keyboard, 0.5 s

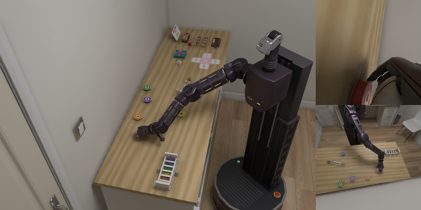R -199 1433 1345, -26 68 69, -94 0 -35, 32, tips 13 9 105, 12 69 105, 5 36 56, -8 33 51, -17 33 46. Base. Camera 2271, -4 67 74, 100 7 0

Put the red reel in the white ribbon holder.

> d5 r39 s15 k8 e2 l1 x15 middle 0 1 -2 ring 0 1 -3 little -1 1 -3
